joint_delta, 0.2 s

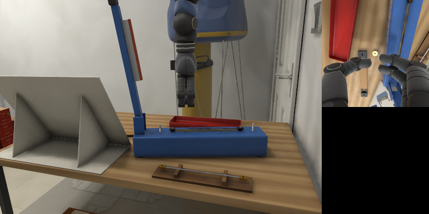R joints 31 109 -78 102 -43 8 148, 281 -887 133, -1 1 -100, 50 -87 -1, 17, tips 0 -21 157, 15 18 159, -15 18 159. Torso joints 909. Base. Camera 693 -1597 356, -57 78 -27, 81 58 -4

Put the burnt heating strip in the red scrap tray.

R500456567455436496493504t500498501i500502501m500503501 B500500500
